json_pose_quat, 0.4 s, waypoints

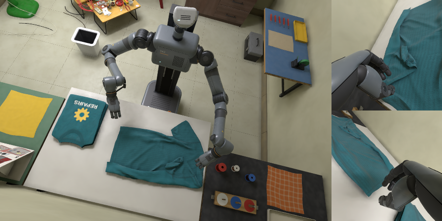R 545 -248 146, 17 8 -98, 88 43 18, 23, tips 16 27 124, 25 67 125, 6 67 125, -14 67 121. L 698 356 141, 0 2 -100, -77 64 1, 23, tips 17 -27 123, 25 -66 124, 6 -66 124, -14 -66 121. Base. Camera 941 26 1324, -40 2 -92, -24 96 13
{"right": {"position": [0.545, -0.248, 0.146], "rotation": [0.049, 0.526, 0.845, 0.079], "gripper": 0.023, "thumb": [0.016, 0.027, 0.124], "index": [0.025, 0.067, 0.125], "middle": [0.006, 0.067, 0.125], "ring": [-0.014, 0.067, 0.121]}, "left": {"position": [0.698, 0.356, 0.141], "rotation": [0.006, -0.423, 0.906, 0.010], "gripper": 0.023, "thumb": [0.017, -0.027, 0.123], "index": [0.025, -0.066, 0.124], "middle": [0.006, -0.066, 0.124], "ring": [-0.014, -0.066, 0.121]}, "base": [0.000, 0.000, 0.000]}

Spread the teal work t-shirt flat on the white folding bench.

{"right": {"index": [0.025, 0.066, 0.125], "middle": [0.006, 0.066, 0.125], "ring": [-0.014, 0.066, 0.120]}, "left": {"position": [0.699, 0.269, 0.113], "rotation": [0.010, -0.204, 0.978, -0.038], "thumb": [0.017, -0.026, 0.124], "index": [0.025, -0.067, 0.124], "ring": [-0.015, -0.066, 0.121]}}
